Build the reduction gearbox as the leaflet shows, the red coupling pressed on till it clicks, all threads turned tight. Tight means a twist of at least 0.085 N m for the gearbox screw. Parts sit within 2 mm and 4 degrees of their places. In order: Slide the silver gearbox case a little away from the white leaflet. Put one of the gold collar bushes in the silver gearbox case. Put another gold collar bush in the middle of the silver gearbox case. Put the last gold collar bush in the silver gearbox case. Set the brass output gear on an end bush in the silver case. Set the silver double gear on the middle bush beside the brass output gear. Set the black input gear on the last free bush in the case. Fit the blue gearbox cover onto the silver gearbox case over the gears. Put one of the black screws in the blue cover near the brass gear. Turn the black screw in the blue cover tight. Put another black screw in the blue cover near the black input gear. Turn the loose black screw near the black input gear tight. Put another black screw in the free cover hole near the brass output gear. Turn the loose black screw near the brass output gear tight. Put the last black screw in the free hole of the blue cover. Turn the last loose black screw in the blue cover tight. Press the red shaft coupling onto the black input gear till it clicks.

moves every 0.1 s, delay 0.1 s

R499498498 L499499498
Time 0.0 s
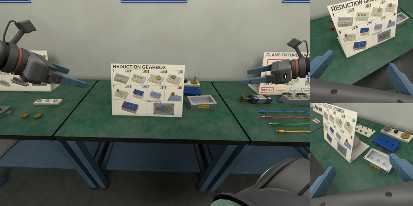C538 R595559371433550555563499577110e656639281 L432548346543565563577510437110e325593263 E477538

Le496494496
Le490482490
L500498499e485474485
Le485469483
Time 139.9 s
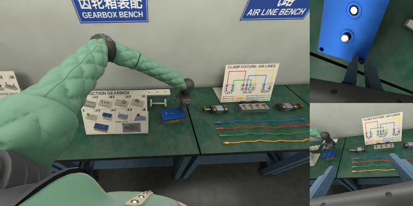C547 R663554280483550585598499520110e655635171 L548677400500600500474500597015e440558384 E516547

L499498499500455500500
L498499500500445500500
L499499500500445499500e506506500
L499499499501443499500
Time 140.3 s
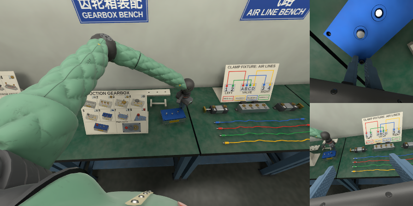C547 R663554280483550585598499520110e655635171 L548677401499600500422500563015e440558384 E516547

L499498499501443500500
L499498499500444500500
L499498499500445499500e506504500
L499499499500444499500
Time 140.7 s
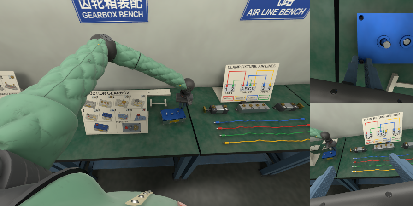C547 R663554280483550585598499520110e655635171 L548677400499600500400499497015e440558384 E516547

L499498499500443500500
L498499499500444500500
L499499499500444500500e506504500
Re500498500 L499499499500443500500
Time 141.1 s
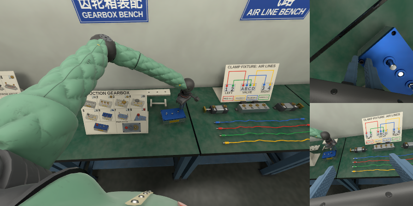C547 R663554280483550585598499520110e655635171 L548677400500600500434500425015e439559384 E516547

L499498500501444500500
L499497500501444500500
L498500499500444499500
L499498499500444499500
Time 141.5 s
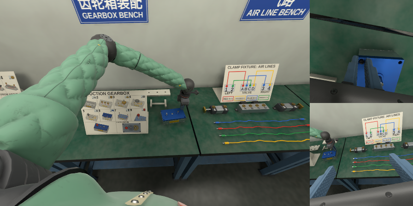C547 R663555280483550585598499520110e654635171 L548677400499600500510500400015e440559384 E516547

L498499499500443500500
L499499499500444500500
L499499499501443500500e507504500
L499498499501444500500
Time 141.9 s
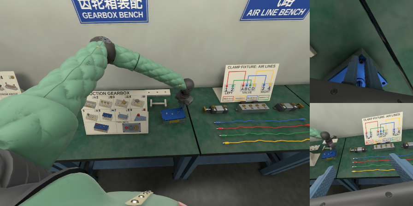C547 R663555280483550585598499520110e655635171 L548677400500600500585500447015e439561384 E516547

L499498499500444500500
L499499500500443500500e504506499
L499499500500446500500
L499498499500464500500
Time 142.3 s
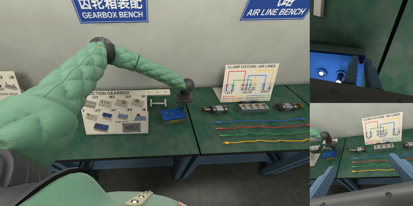C547 R663555280483550585598499520110e654635171 L548678400500600500599500515015e438561384 E516547

L498500498500485500500
hold
hold
L499498500500500500485
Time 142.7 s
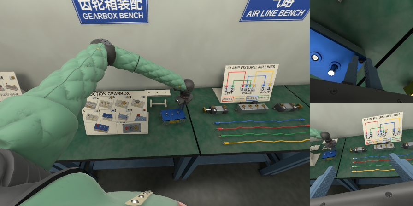C547 R663556280483550585598499520110e654636171 L549678400500600500589500546015e438563384 E516547

hold
hold
L499499499
L499499499500503500500
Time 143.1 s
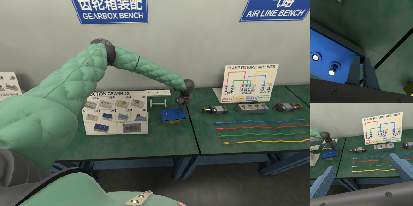C547 R663556280483550585598499520110e654636171 L549678400499600500589500546008e438563384 E516547

L499499499500521500500
L499499499500542500500
L499499499500553500500e507500500
L499499499500556500500
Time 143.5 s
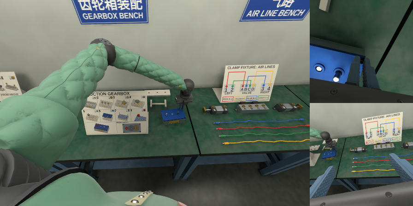C547 R663556280483550585598499520110e654636171 L549678400499600500600501497008e439562384 E516547

L499499499500556500500
L499499499500556500500
L499499499499556500500e507501500
L499499499499556500500
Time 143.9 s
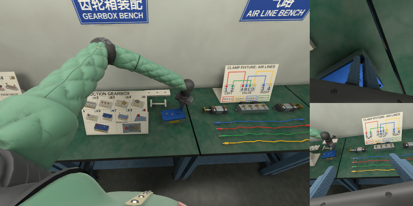C547 R663556280483550585598499520110e654636171 L549678400500600500568501427008e439561384 E516547

L499499499500557500500
L499499499500556500500e507502500
L499499499500557500500
L499499499500557500500
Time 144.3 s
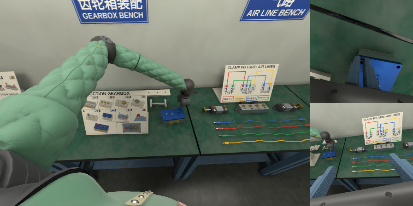C547 R663555280483550585598499520110e654635171 L549678400499600500492500400008e440559384 E516547

L499499499500556500500e507501500
L499499499499557500500
L499499499499556500500
L499499499500556500500
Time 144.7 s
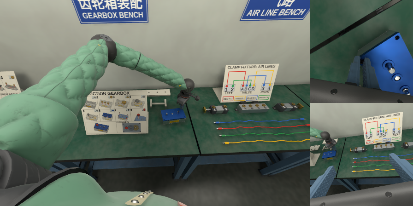C547 R663555280483550585598499520110e654635171 L549677400499600500422500437008e440559384 E516547

L499499499500557500500e507502500
L499499499500557500500
L499499499500557500500
L499499499500557500500e506503499
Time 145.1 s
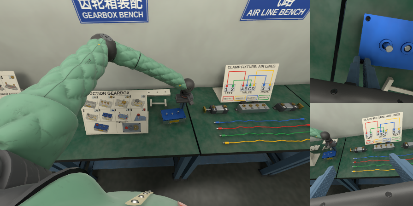C547 R663555280483550585598499520110e655635171 L549677400500600501401500513009e440558385 E516547

Re498498500 L499499500499556500500
L499499500500557500500e508502500
L499499499500556500500
L499499500500557500500
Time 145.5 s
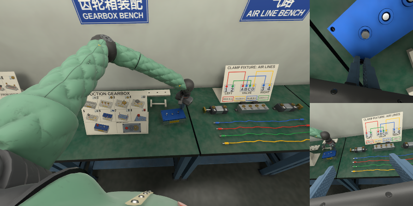C547 R663556280483550585598499520110e654636171 L549678400500600500433500574008e440559384 E516547

L499499499500541500500
L499499499500519500500
hold
hold
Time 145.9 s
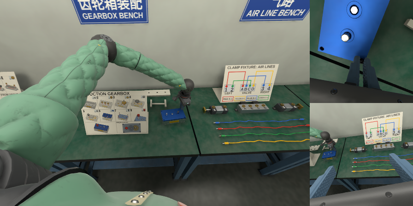C547 R663556280483550585598499520110e654636171 L549678400500600500475500597008e440559384 E516547

L498499499500500500516
hold
hold
hold
hold
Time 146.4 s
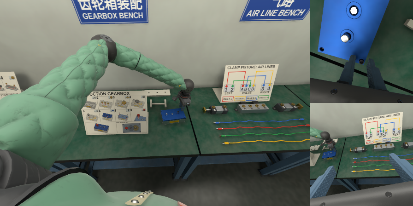C547 R663556280483550585598499520110e654636171 L548678400500600500475500597024e440559384 E516547

L499493499
L499486499
L491482502500495500500e495489500
L480482505500489500500
L471485508501480500500
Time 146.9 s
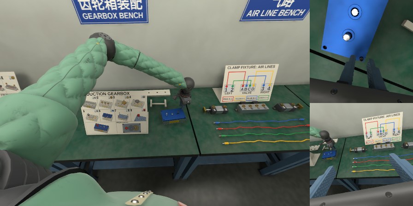C547 R663556280483550585598499520110e653636171 L546674401499600500470500595024e436555384 E516547

L468491508500471500500
L470493509500464500500
L473495508500463500500
L473496507500462500500e483497499
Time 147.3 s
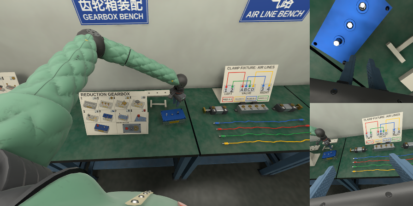C547 R663557280483550585598499520110e653637171 L535671405500600500433500574024e425553384 E516547

L474496507500462500500
L474496507500463500500
L473497507500462500500
L472498507500462500500
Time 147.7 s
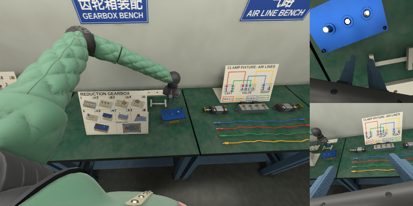C547 R663556280483550585598499520110e654636171 L525669407500600500407500535024e418550383 E516547

L473498507500462500500e485501497
L474498507501463500500e486499497
L474498507501463500500e484499496
L474499507500463500500e484503496
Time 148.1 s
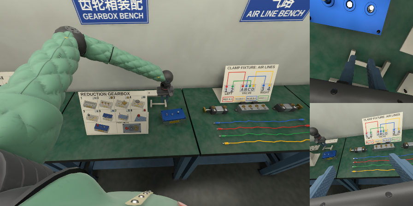C547 R663556280483550585598499520110e654636171 L514669411500600500403500475024e407550380 E516547

L473498507500463500500e482503495
L473498507500463500500e483502495
L473500506500462500500e484501495
L474499507500463500500e487503496
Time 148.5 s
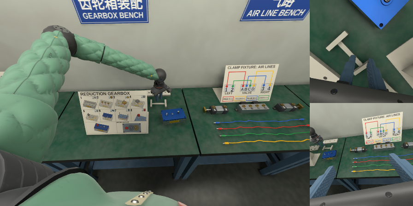C547 R663555280483550585598499520110e655635171 L503668414500600500430500429024e399548378 E516547

L473499507500462500500e485503495
L473500507500462500500e486504495
L474501507501463500500e487504495
L473500507501462500500e485502494
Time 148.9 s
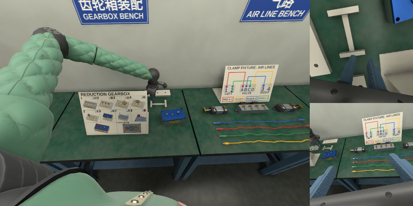C547 R663556280483550585598499520110e654636171 L493669417500600500477500403024e391550375 E516547

L473499507500463500500e485503494
Re500497500 L474499507500463500500e487502495
L472500508500462500500e487501494
L468501509500463500500
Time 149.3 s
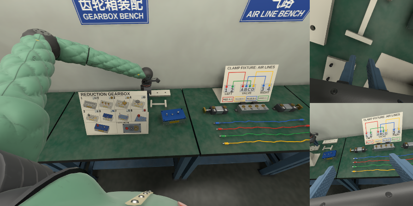C547 R663556280483550585598499520110e654637171 L482670420500600500530500405024e384550371 E516547

L461501511500466500500
L455502512500477500500
L448503514501489500500e475503486
L446504515e476503486
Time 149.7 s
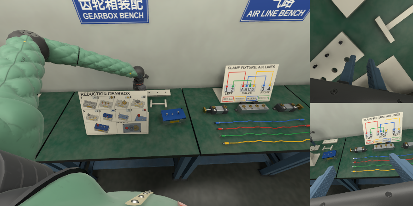C547 R663556280483550585598499520110e654636171 L465670425500600500566500425024e372550365 E516547

L446505516e479504487
L447507515e481506488
L450507515500500500500e484506489
L457508512
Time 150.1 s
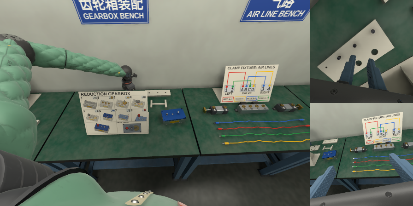C547 R664556280483550585598499520110e655636171 L444673432500600500566501425024e363552359 E516547

L469507509
L482505504
hold
hold
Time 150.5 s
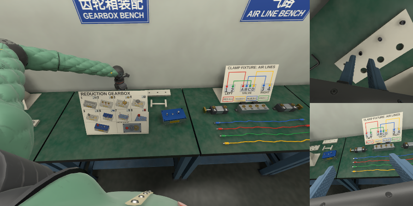C547 R664555280483550585598499520110e655636171 L433676435500600500567500425024e360553357 E516547

hold
L500505499
L499512499
L499517499
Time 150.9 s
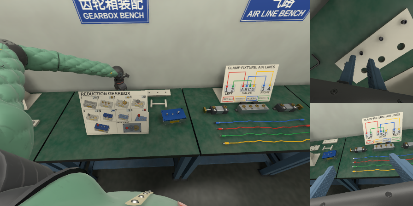C547 R664556280483550585598499520110e655636171 L433678435500600500567500425024e360554357 E516547

L499517499
L499514499
L499511499
L499510499
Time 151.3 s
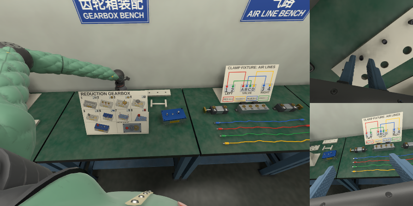C547 R664555280483550585598499520110e655636171 L433684435500600500566500425024e362557358 E516547

L499508499
L499505499
hold
hold
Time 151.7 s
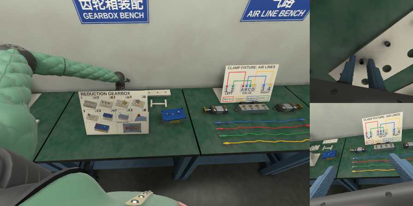C547 R664555280483550585598499520110e655636171 L433688435500600500567500425024e363559359 E516547

hold
L499498499500500500476
Le507499505
hold
L500499499
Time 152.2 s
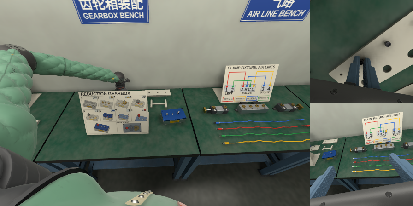C547 R664556280483550585598499520110e655636171 L433688435500600500567500425008e364558359 E516547

L500496499
L500488499
L500482499
L500481497
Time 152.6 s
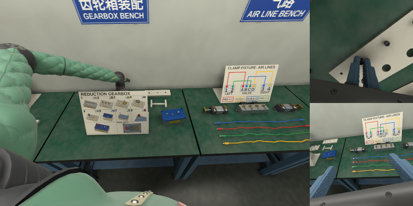C547 R664556280483550585598499520110e654636171 L433687435500600500567501425008e363558359 E516547

L504482490500499500500e496499497
Re503498500 L513482479499497500500e491505493
L523481472499493500500
L533478472500488500500
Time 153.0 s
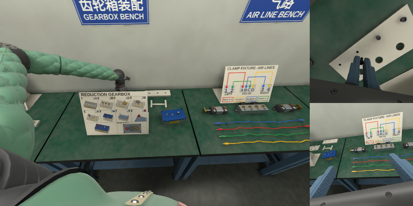C547 R664556280483550585598499520110e655637171 L437679430500600500569500427008e358557355 E516547

L541470478500483500500
L544470482500480500500e517490513
L543467487500478500500e518488515
L542465489500478499500e520487514
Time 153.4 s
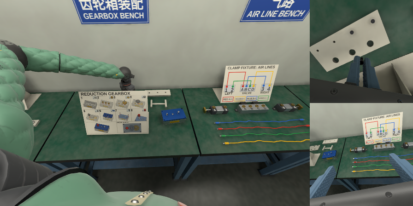C547 R664556280483550585598499520110e655636171 L451669422499600500582501443008e361553358 E516547

L540465489499478499500
L541464489499477500500
L540465488500477500500
L540468485500478500500e523488514
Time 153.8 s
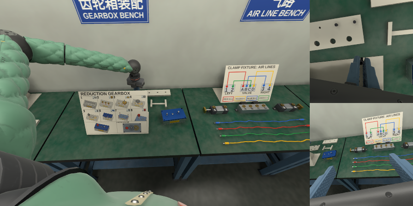C547 R664555280483550585598499520110e655636171 L471652417500600500597500477008e369546363 E516547

L540470480500478500500e525488514
L541474475500478500500e528488515
L540482470500477500500e527492514
L540487466500477499500e528495514
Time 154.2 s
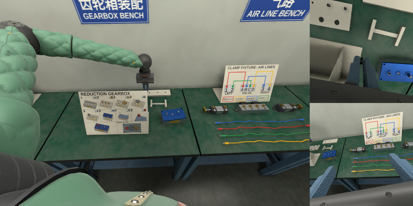C547 R664556280483550585598499520110e654636171 L488642409499600500600501509008e378541368 E516547

L536497462499477499500e529501514
L534504459499477500500
L530513457500477500500
L526521458500477500500
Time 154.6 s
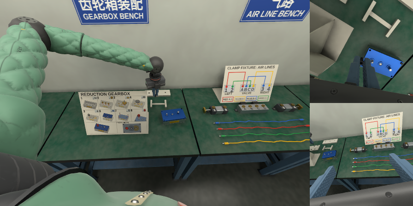C547 R663556280483550585598499520110e654636171 L503642393499600500591501541008e388542373 E516547

L521528459500477499500e526518511
L516535463500478499500e525522510
L510540468500481500500e521527509
L506541475500486500500e519527507
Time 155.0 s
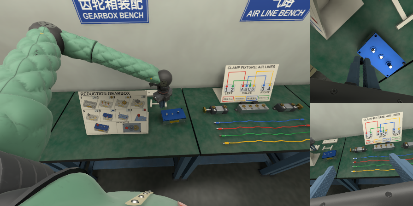C547 R663556280483550585598499520110e654635171 L512654377500600500574500567008e397549377 E516547

L503537487500491500500
L504526501500495499500
L504512510
hold
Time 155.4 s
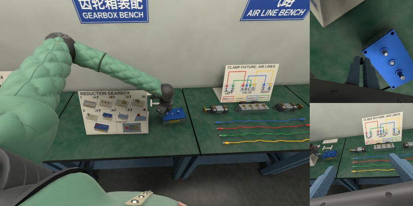C547 R663555280483550585598499520110e655635171 L514666374500600500566500575008e400556378 E516547

L500500501
hold
hold
L500505499500499500500
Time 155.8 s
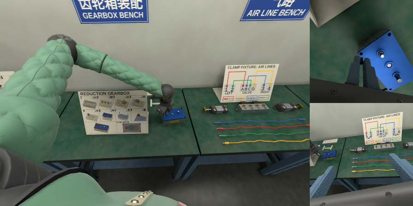C547 R663555280483550585598499520110e655635171 L514668375500600500565500576008e401557379 E516547

L500511499
L500514499500499500500
L499511499
L499509498
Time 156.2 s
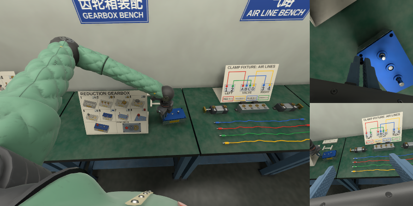C547 R663555280483550585598499520110e655635171 L515673375500600500564500576008e402560379 E516547

L499507499
L499507499e508502502
L499510499e509504502
L498511499e506507501
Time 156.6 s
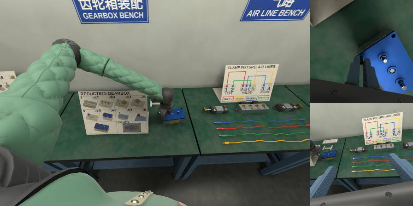C547 R663555280483550585598499520110e654636172 L515675376500600500564500576008e404561380 E516547

hold
hold
hold
L497500499
